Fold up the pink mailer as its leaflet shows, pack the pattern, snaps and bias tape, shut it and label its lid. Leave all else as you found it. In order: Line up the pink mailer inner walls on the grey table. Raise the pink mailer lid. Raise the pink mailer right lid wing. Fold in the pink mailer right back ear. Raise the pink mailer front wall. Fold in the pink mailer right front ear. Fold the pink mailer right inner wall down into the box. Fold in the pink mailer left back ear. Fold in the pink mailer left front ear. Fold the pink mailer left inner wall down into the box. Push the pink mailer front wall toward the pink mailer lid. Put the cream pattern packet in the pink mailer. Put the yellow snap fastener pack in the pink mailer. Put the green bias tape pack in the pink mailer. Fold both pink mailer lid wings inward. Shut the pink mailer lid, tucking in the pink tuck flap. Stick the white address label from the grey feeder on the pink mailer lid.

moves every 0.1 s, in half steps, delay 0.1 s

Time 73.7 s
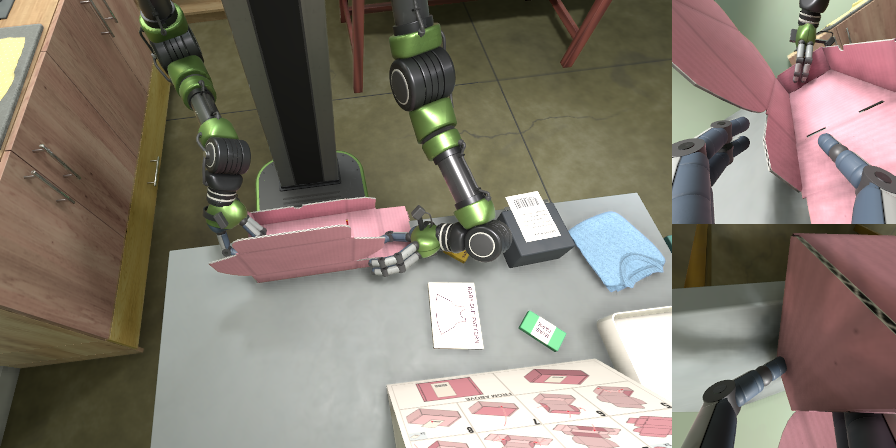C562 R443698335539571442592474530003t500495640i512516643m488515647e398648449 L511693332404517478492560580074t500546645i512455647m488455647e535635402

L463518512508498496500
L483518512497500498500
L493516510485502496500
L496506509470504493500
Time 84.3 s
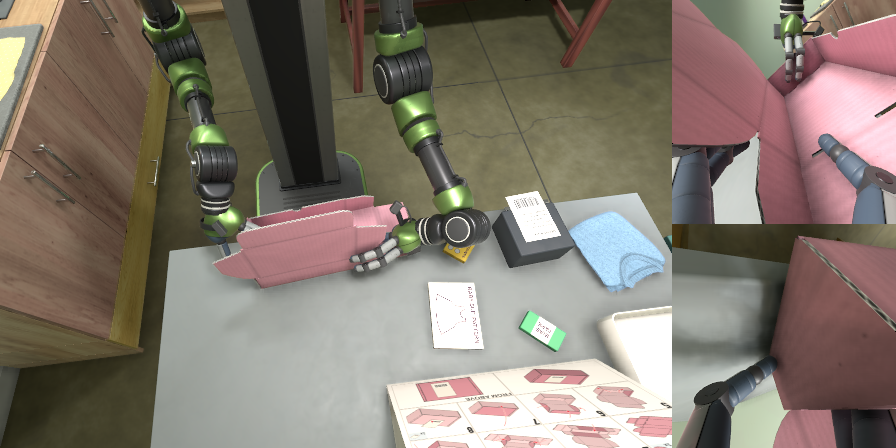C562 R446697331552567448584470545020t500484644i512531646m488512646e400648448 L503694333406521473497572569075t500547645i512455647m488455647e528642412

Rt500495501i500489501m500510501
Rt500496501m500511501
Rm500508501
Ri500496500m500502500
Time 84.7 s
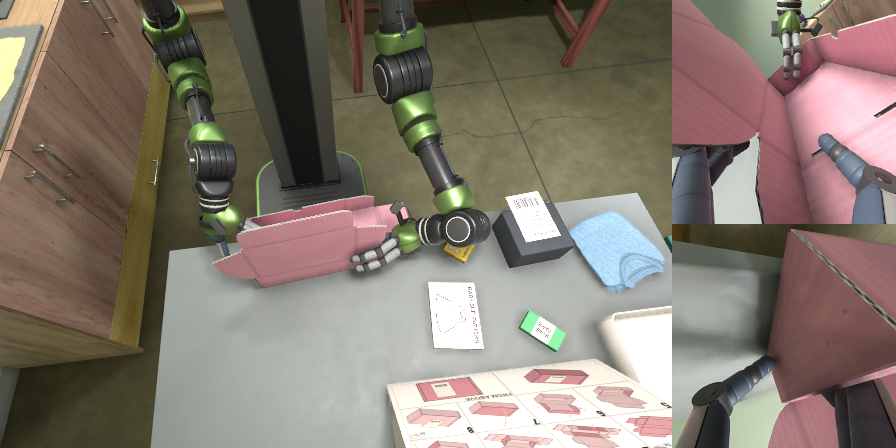C562 R446695331552568448584470545025t500480645i512525647m488519646e400648448 L503694333406521473496572569075t500546645i512455647m488455647e528642412

L501500498500500500500
hold
hold
R500498500 L500504503t500513498
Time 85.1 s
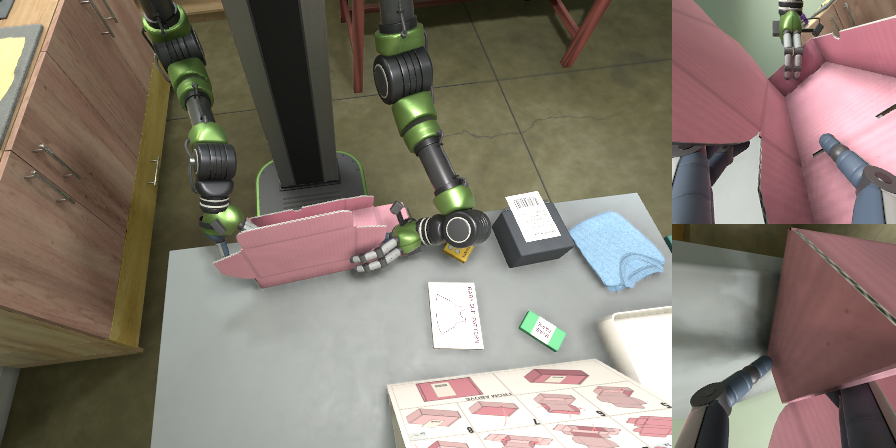C562 R446696331552568448584470545025t500479646i512521647m488521647e400648448 L503693332406521473496571570077t500549646i512455647m488455647e529642412

hold
Lt500510499
R499500504 L500510507496500499500t500509499
R498500503 L500516507491500498500t500508499
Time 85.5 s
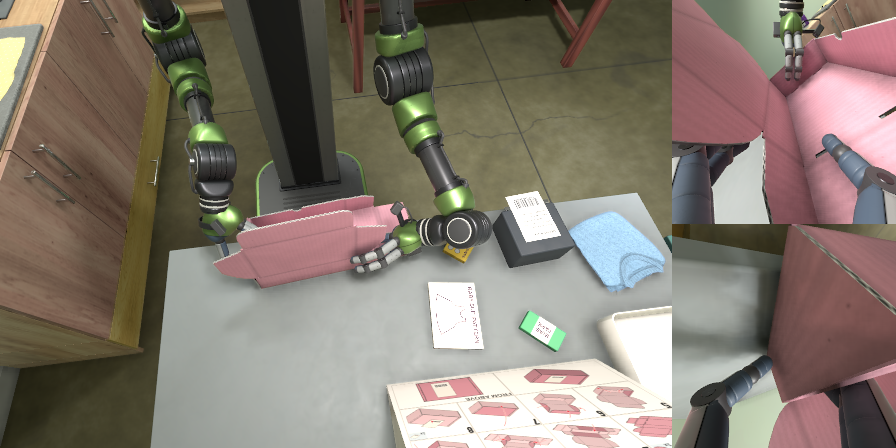C562 R446695331552568448584470545025t500479646i512521647m488521647e400648448 L503693332406520473496572570079t500551646i512455647m488455647e528642412

R496500505 L500518507t500508499
R498500503 Lt500508499
L499514502
hold
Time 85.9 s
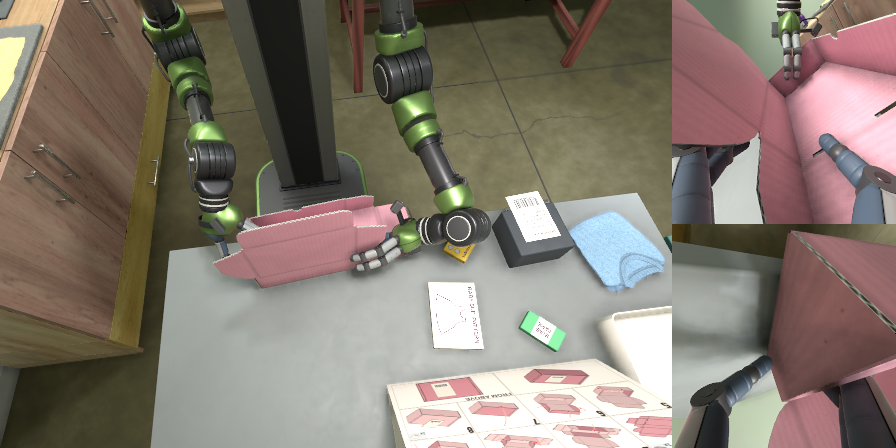C562 R445695332552568448584470545025t500479646i512521647m488521647e400648449 L503693333406520473496573568075t500547646i512455647m488455647e528642412

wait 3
R499500502
hold
hold
R499500502
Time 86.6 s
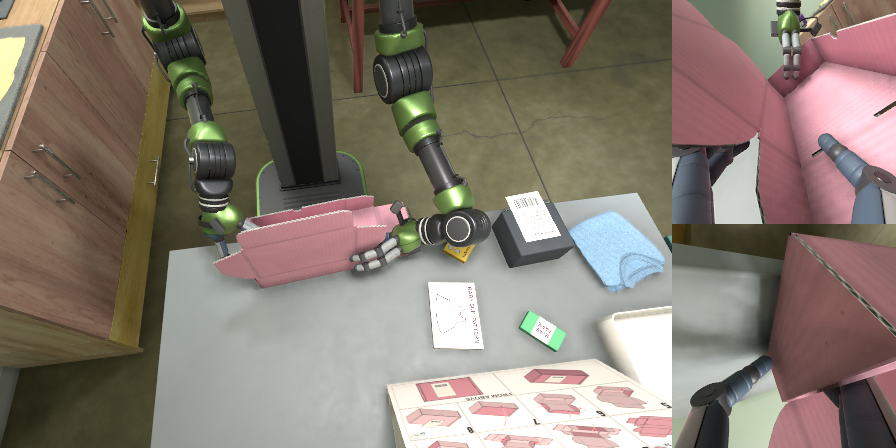C562 R445695332552568448584470545025t500479646i512521647m488521647e400648449 L503694333406521473497573569075t500546646i512455647m488455647e528642412

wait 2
R500500500
R500498500497500500500
R502488501497502500500
R502478501494502501500
R501470506493504502500
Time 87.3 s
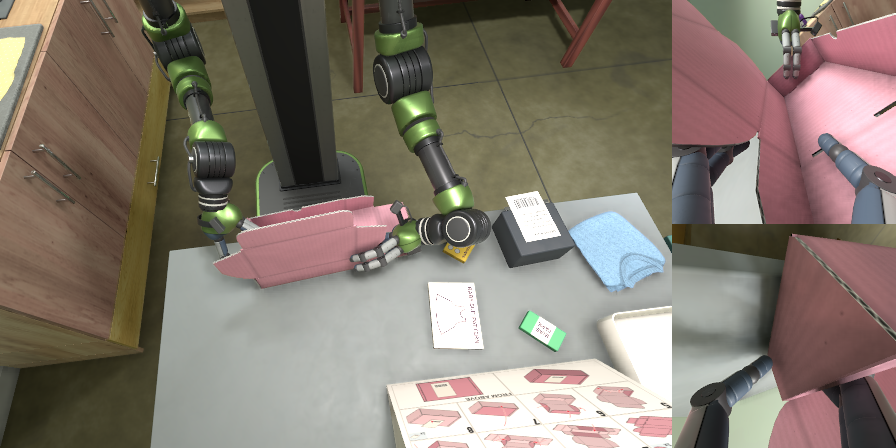C562 R445695332552568448584470545025t500479646i512521647m488521647e400648449 L503694333406521473497573569075t500546646i512455647m488455647e528642412

R500464510492504504500
R499460517491506506500
R499454522488510509500
R498452529484514511500
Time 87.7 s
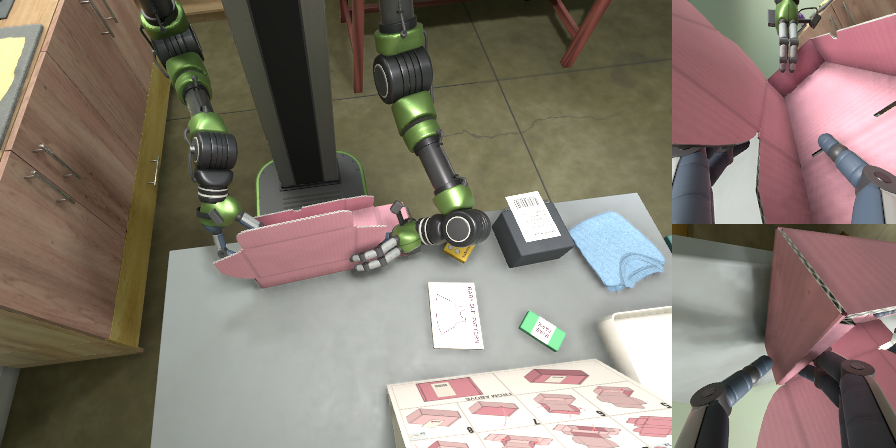C562 R445689333549566444586474544025t500479646i512521647m488521647e398647451 L503694333406521473497573569075t500546646i512455647m488455647e528642412

R498456539480518513500
R496468548473520512500
R495480549472520511500
R496490535478514509500
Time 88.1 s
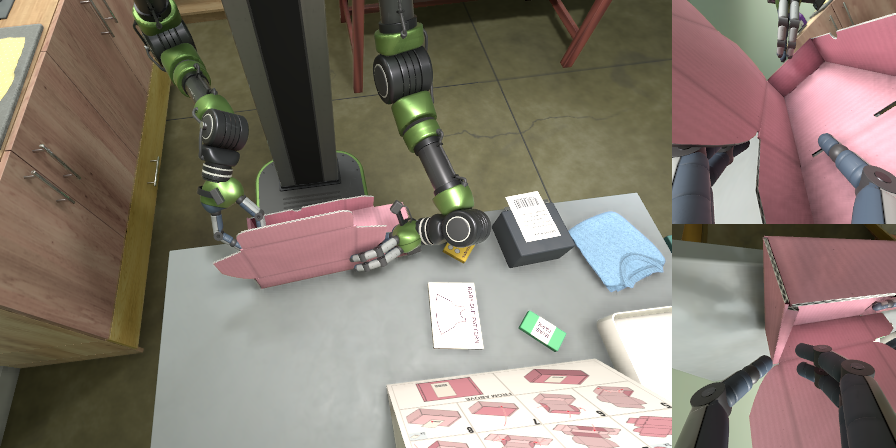C562 R445682339539563433591483538025t500479646i512521647m488521647e392646455 L503694333406521473497573569075t500546646i512455647m488455647e528642412

Lt500511499
R499498504
Lt500511498
hold
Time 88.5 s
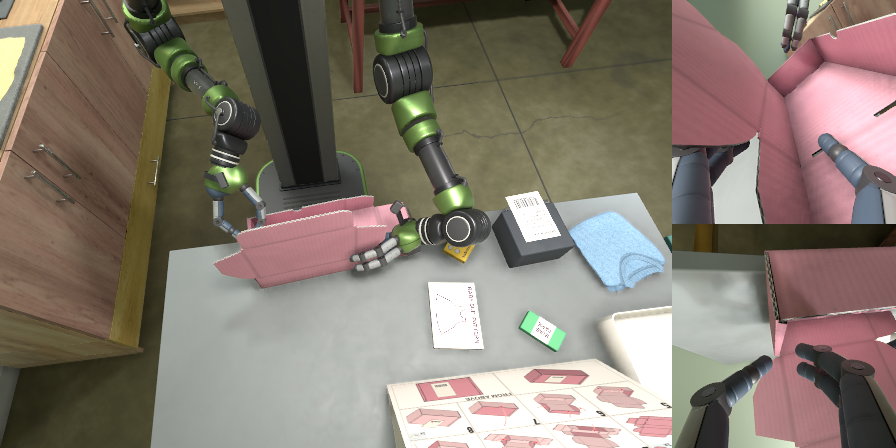C562 R444681343533558425594490534025t500479646i512521647m488521647e387644457 L503694333406521473497573568075t500546646i512455647m488455647e528642412

hold
R504510478493490492500t500494500i500505500m500505500
R507518458489482484500t500492500i500507500m500507500 Lt500511499
R508526440486474479500
R507528438484472478500
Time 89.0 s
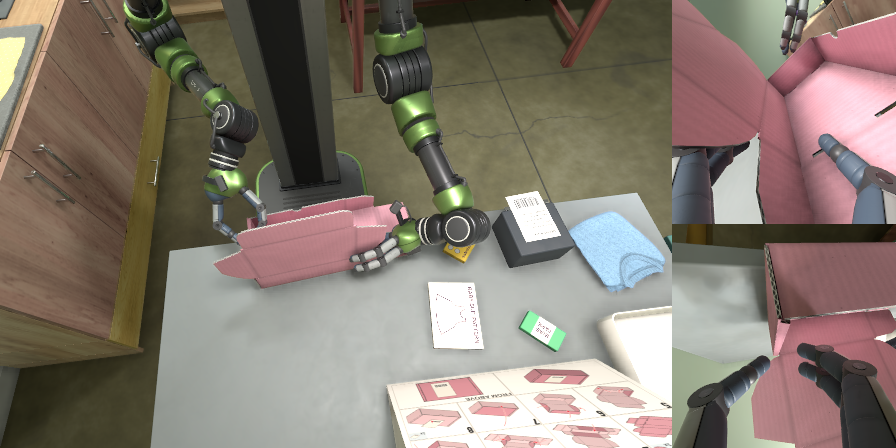C562 R444682340537555425592488538032t500475646i512524647m488524647e388644457 L503694333406521473497573569075t500547645i512455647m488455647e528642412

R505530444485472481500
R504530452485476483500
R503530467488484489500
R502528481492490491500
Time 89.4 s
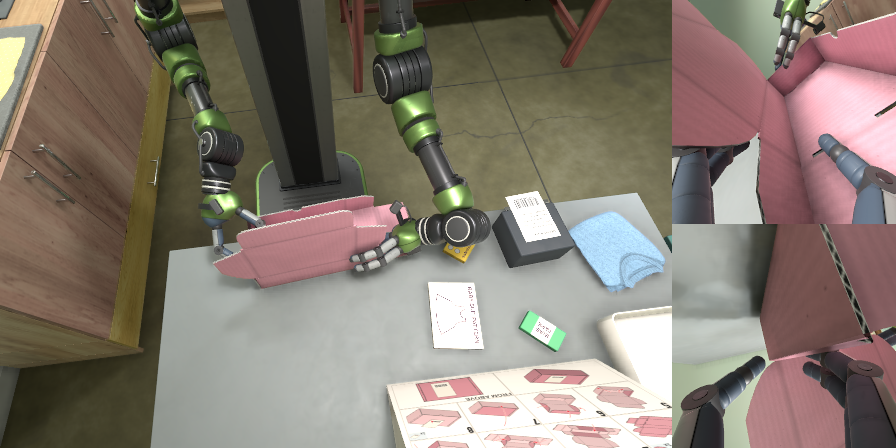C562 R446686331554544428583482552040t500471646i512528647m488528647e395645458 L503694333406521473497573569075t500547645i512455647m488455647e528642412

R502524491491496496500
R501520496490500497500 Lt500511500
R502516497488502499500
R504516498488502499500
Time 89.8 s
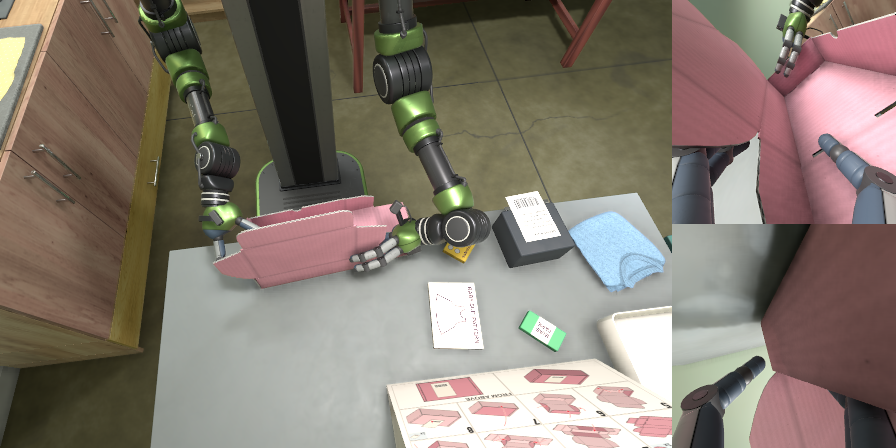C562 R446690328559538428580482557040t500471646i512528647m488528647e397646456 L503694333406521473497573569075t500547645i512455647m488455647e528642412

R501516498488502499500
R501522498487502497500
R500526497486502499500 Lt500512499
R497530498483502499500
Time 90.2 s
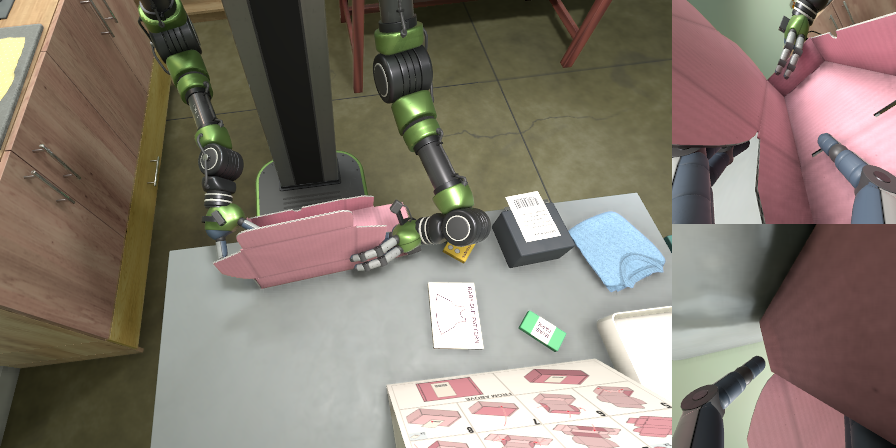C562 R447690328559534426581483557040t500471646i512529647m488528647e397646456 L503694333406521473497573568074t500546646i512455647m488455647e528642412

R495526496
R496528499489500502500i500498499
Ri500497499
Li500500499
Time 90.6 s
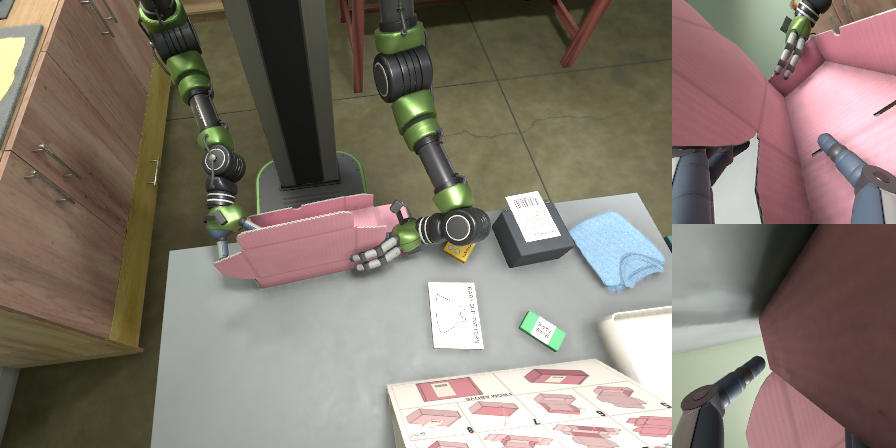C562 R447690328558529424581485557041t500471646i512530647m488528647e397646455 L503694333406521473496573568074t500546646i512454647m488455647e528642412

Ri500497500
Lt500513498
Ri500497500 Li500501500
hold
R494532501496502502500 L499514494497502500500
R493528500496506502500i500496500 L497514485497506500500
R493526500496510502500 L495516474497510500500
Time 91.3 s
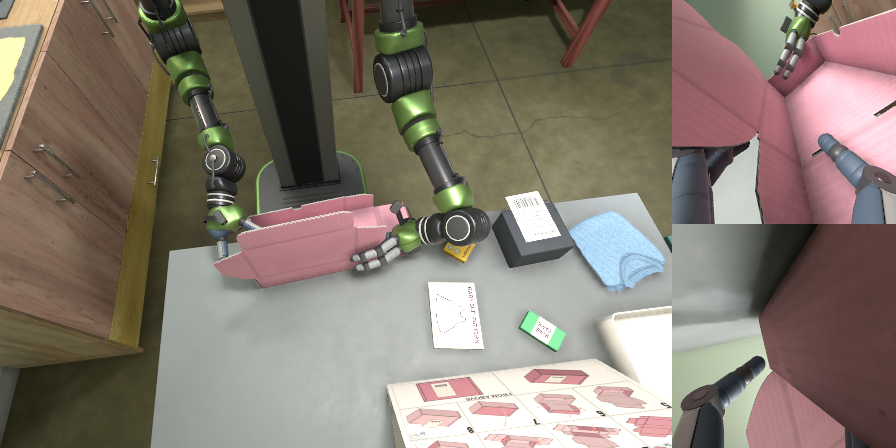C562 R447690328558528424581485556040t500471646i512529646m488528647e397646455 L503694333406521473497573568075t500546645i512454646m488455647e528642412

R491524498496512502500 L495516464494514501500i500501500
R491522498496510502500i500498501 L495518464
L496516472493508500500
hold
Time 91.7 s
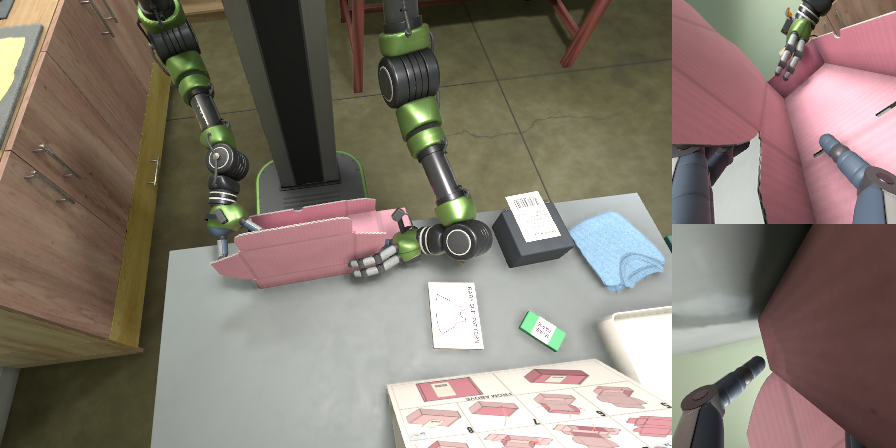C562 R447690328554529421584484552039t500471646i512527647m488528647e396646455 L502693329404520480501572569075t500547645i512455646m488455647e530638404

Ri500499500 L497514498t500511500
L497512500
hold
R494518498i500500499
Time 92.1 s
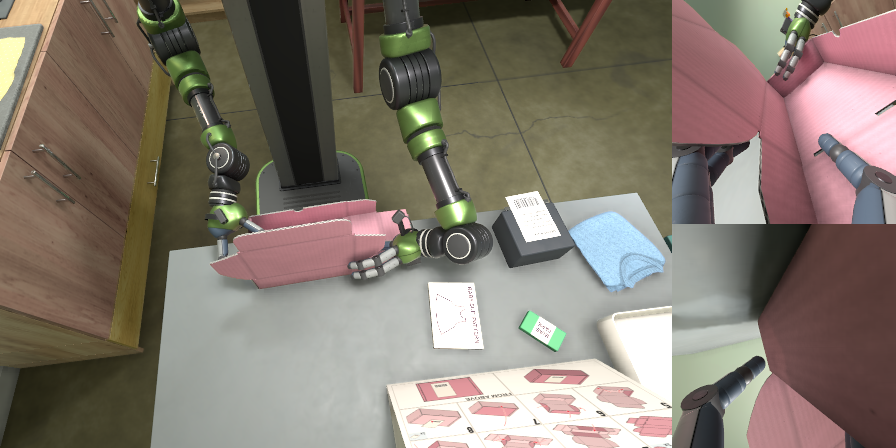C562 R447690328554530421584483551039t500471646i512527647m488528647e396646455 L502694329404521481502572569075t500547645i512455646m488455647e530637402

hold
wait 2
Rt500492500i500509500m500508500 L500506500508492503500
Rt500484500i500520500m500517500 L506500502521484506500
Rt500476500i500531499m500524500 L519494502532482507500
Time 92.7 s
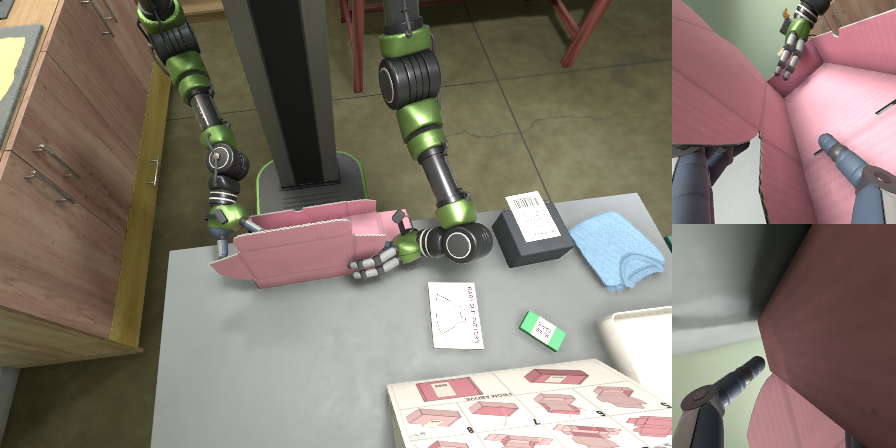C562 R447690328554530421584483551042t500470646i512529646m488529647e396646455 L502693329404521480502572569075t500547646i512455646m488455647e530637403

R494516501t500473500i500538497m500527500 L535490504532486507500
R496506502495502504500t500475500i500537494m500525500 L558490506t500505499
R499492504499500502500t500482499i500531492m500518499 L574492509508498503500t500496500
R495470514510500503500i500520493 L582490512491502498500t500491500
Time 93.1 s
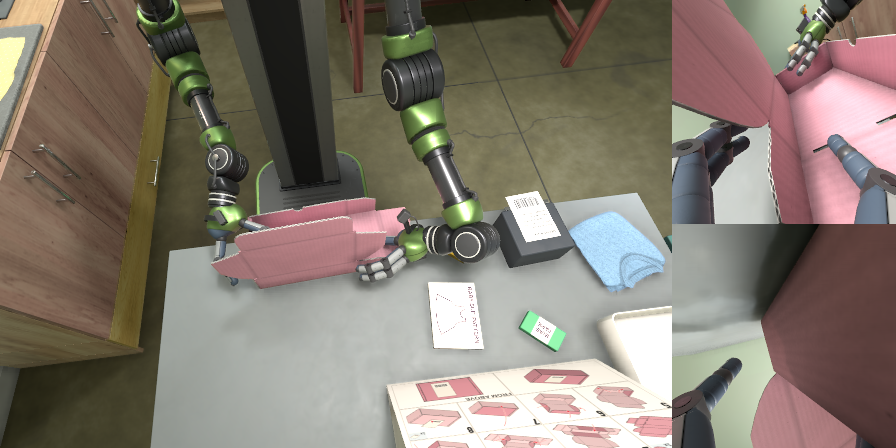C562 R446691327554530421584483551105t500441646i512569645m488558647e396646455 L507692329405521476493560580085t500557645i512455646m488455647e533636402

R491446521522498504500i500509497 L580486513478506496500t500491500
R493434532532492507500i500495504m500502500 L571482516466508492500t500493500
R498440539537482508500i500484507 L557480514458510488500
R505454539535472507500i500482507 L540482510455510486500
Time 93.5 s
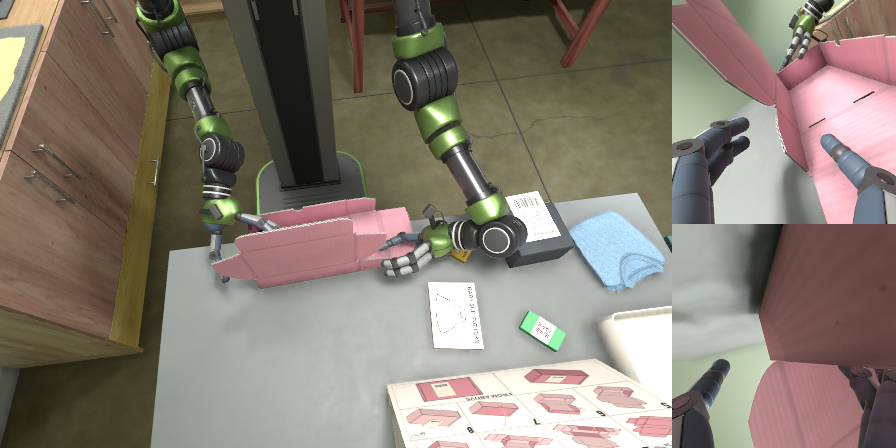C562 R445685330554540426584480550126t500431645i512586639m488567646e395645458 L520691331405520476495566575076t500548645i512455646m488455647e538635403

R512466534532464504500 L526484505455512483500
R515474529529460505500 L516486502455512483500
R517478528528458503500 L510486503455512483500
R518478529528458503500 L505486504455512483500
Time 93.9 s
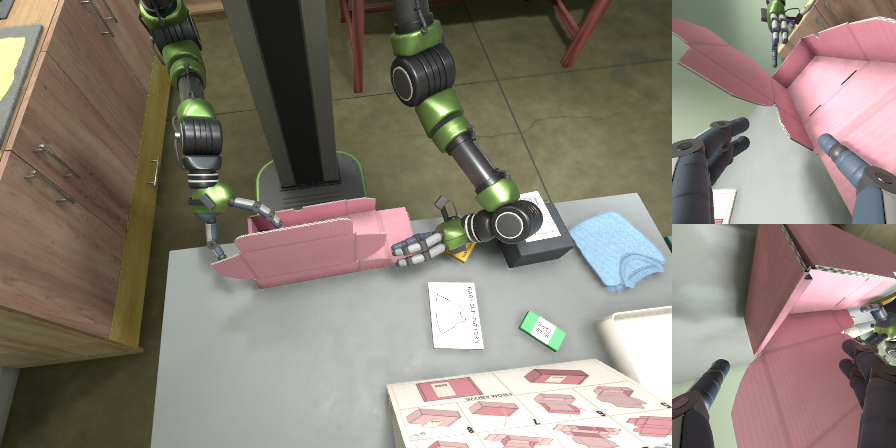C562 R447679336563555445576472559121t500431645i512569646m488568647e398645459 L526688332405522477506583556075t500547645i512455646m488455647e537638408

R518480529528458503500 L502488504456512482500
R518480529528458503500i500499500 L500488503456512482500
R518480529528456503500 L498490503457512480500
R518480529526456502500 L496492502457512480500
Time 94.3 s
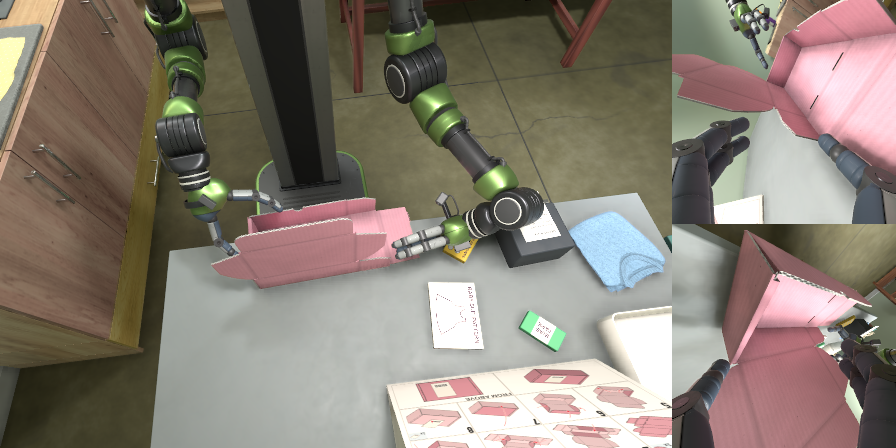C562 R450676341571563469562464569120t500431645i512569646m488568647e401647453 L527686332406526477518593533075t500547645i512455646m488455647e534641413

R518480526526458502500 L493494502457512477500
R519482527528458503500 L492494501458514476500
R524484528528460503500 L489496502458514476500
R536490532525462504500 L487496500461514475500
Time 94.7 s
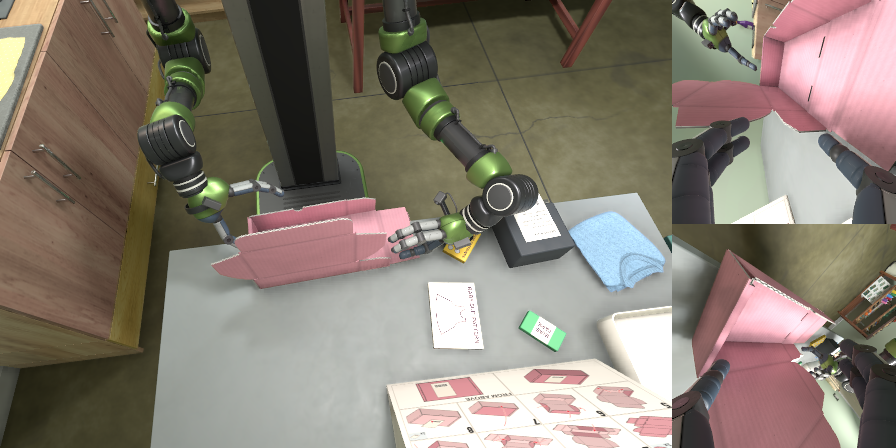C562 R453673346574567496545454576120t500431645i512568646m488568647e404649444 L526685332408532477531595509075t500547645i512455646m488455647e531644419

R550500533523466503500 L487500500461514475500
R566518533516476502500 L487498500459512474500
R574538529 L484500501459514474500
R560564523 L484498501459512474500
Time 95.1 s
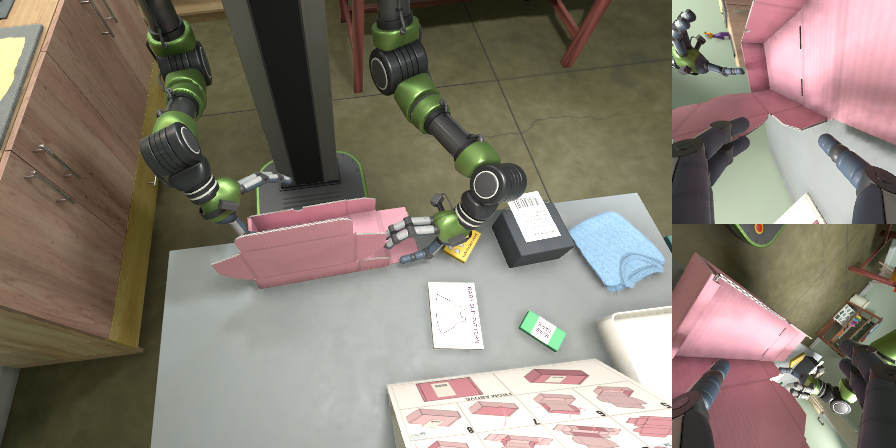C562 R460673351572567519531444577120t500431645i512568646m488568647e406649435 L524685332411540476544589486075t500547645i512455646m488455647e527646425

R539580518 L484500501461514475500
R517580511 L486500502461512475500
R506568505 L486500502463512476500
R500556503500502500500 L489500502471508483500
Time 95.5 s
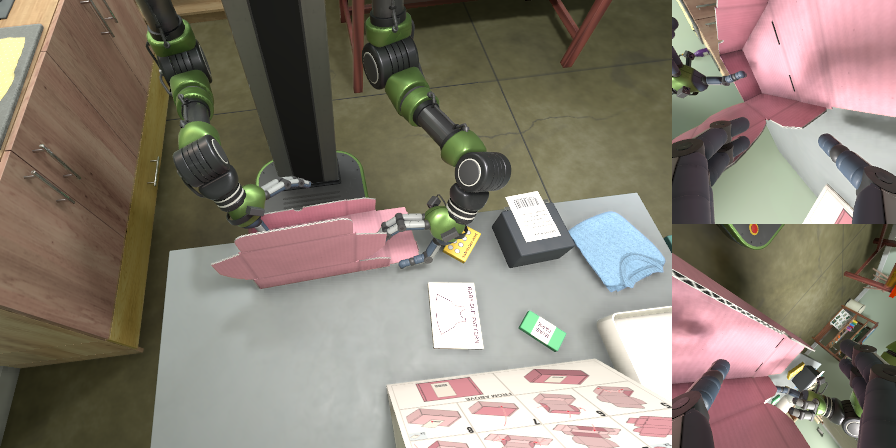C562 R469684354571567522530443577120t500431645i512568646m488568647e405649436 L522685331416547473554576463075t500547645i512455646m488455647e523648431

R498546503503502500500
R497540508508502499500
R497530508512502497500
R499530512
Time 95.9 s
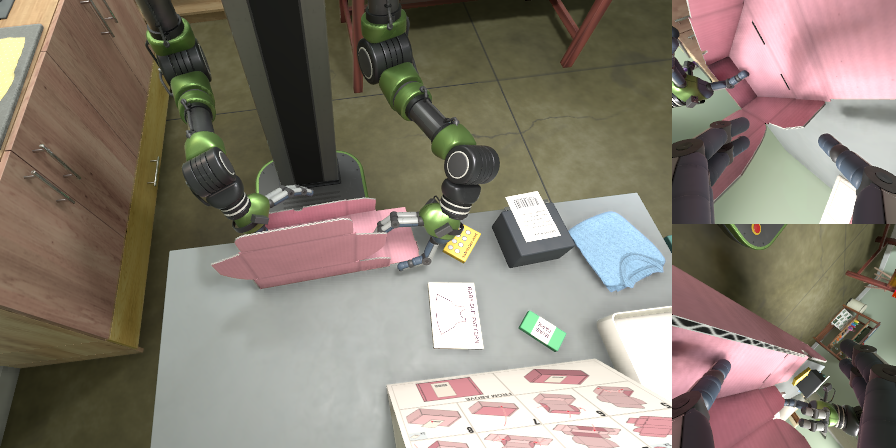C562 R469691354572566522530443576118t500433646i512568646m488568647e405649436 L521685331418550470558566452075t500547645i512455646m488455647e521648435

R499528514
Rt500494499
Rt500493499
Rt500491498 L500498500
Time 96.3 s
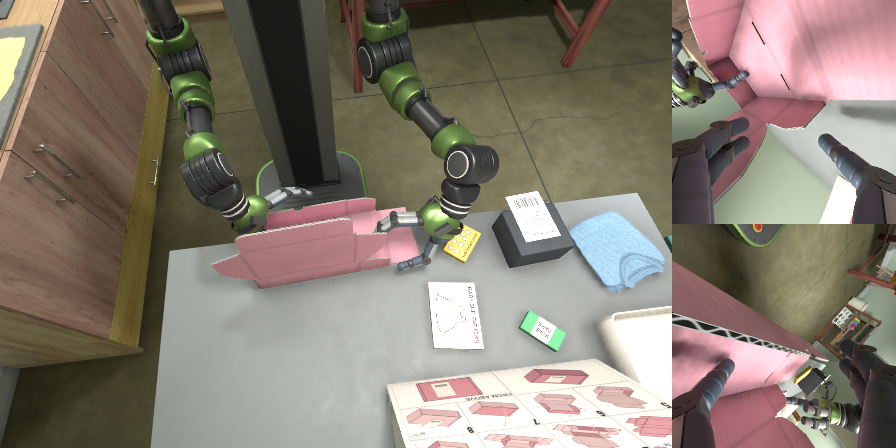C562 R468691353572566520530443576115t500436646i512568646m488568647e405649437 L521686331418549470558566452075t500547645i512455646m488455647e521648435

Rt500490498
L479498501
Rt500489497 L440500499501498498500
Rt500488497 L421500515
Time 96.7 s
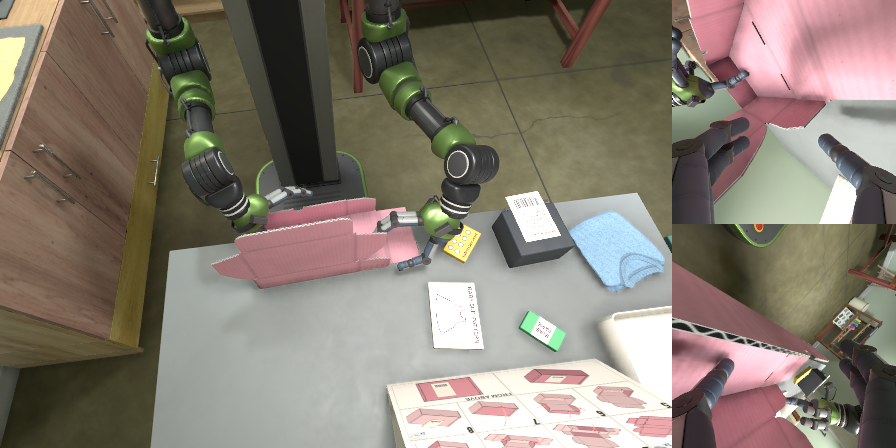C562 R468691354572567520531444577116t500435647i512568646m488568647e405649437 L520685332418549470558566452075t500547645i512455646m488455647e521648435

Rt500488496 L431500538
Rt500487496 L449500560
Rt500487495 L455498566
Rt500486495 L446498557
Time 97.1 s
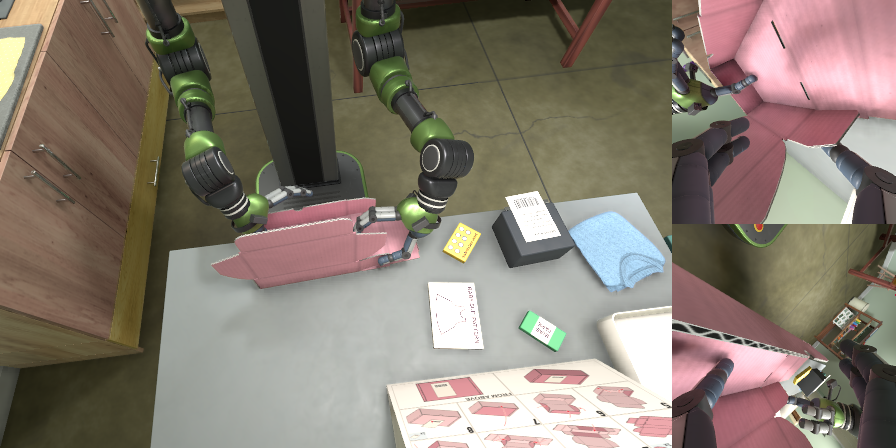C562 R468691354572566520530444577116t500435647i512568646m488568647e405649437 L509685336419550469559566453075t500547645i512455646m488455647e517649443

Rt500486495 L433498542
Rt500486495 L424498520t500499501
Rt500485495 L420500497
L425500476
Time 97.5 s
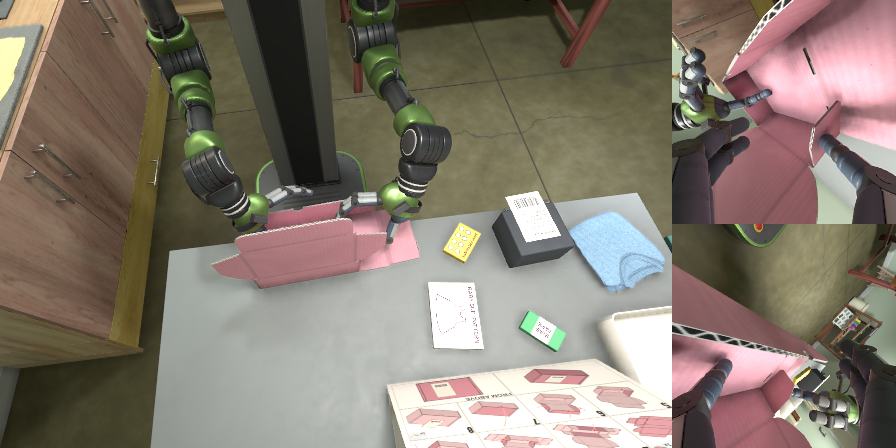C562 R468691354572566520530444577117t500433646i512568646m488568647e405649437 L500685344419550469559566453076t500548645i512455646m488455647e514649453

Rt500485494 L439502461500500503500
Rt500485494 L454502455
Rt500484494 L470502457
L483500467
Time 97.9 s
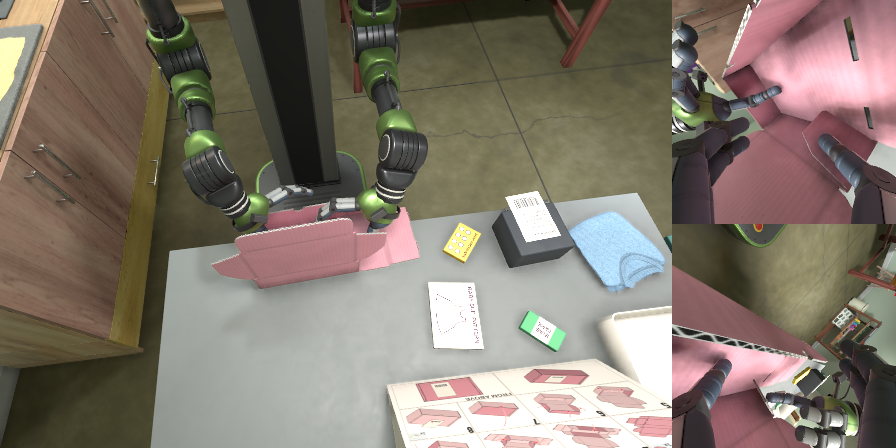C562 R469691354572566520530444577118t500433646i512568646m488568647e405649437 L489685340419550469558566453075t500547646i512455646m488455647e515649450

L490502480
Rt500483494 L493494502t500499499
Rt500483493 L493484530
L500462553503500500500
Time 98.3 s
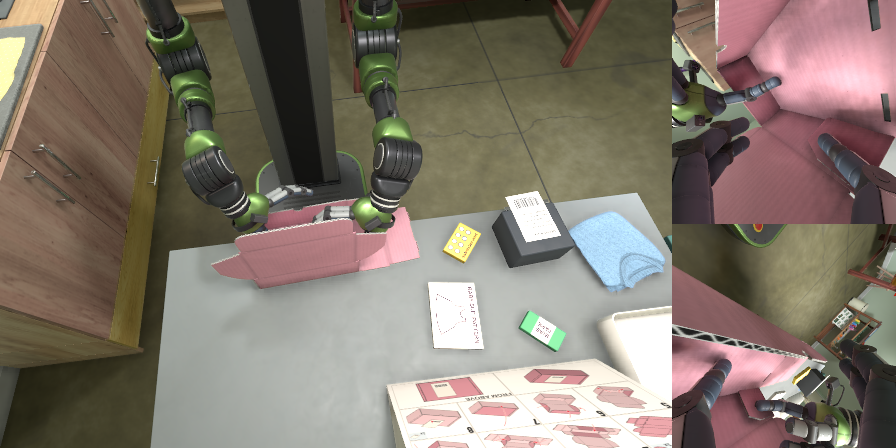C562 R468691354572566520530444577118t500433646i512568646m488568647e405649437 L487685336419549469558567453074t500546646i512455646m488455647e516649447

L516436565504500501500
Rt500482493 L531430564512498507500t500501500
L542444554525496514500
Rt500482493 L544466541535496520500
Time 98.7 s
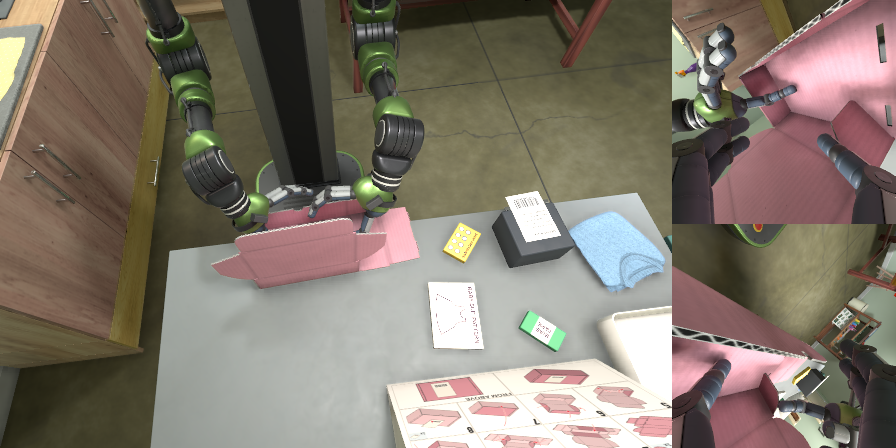C562 R469691354572566520530444577119t500432646i512568646m488568647e405649437 L489677345419550470558568455073t500545645i512455646m488455647e515649454

L544484531541496522500
L542492527543496523500
L542494527543496523500
Rt500482492 L541494529543496523500
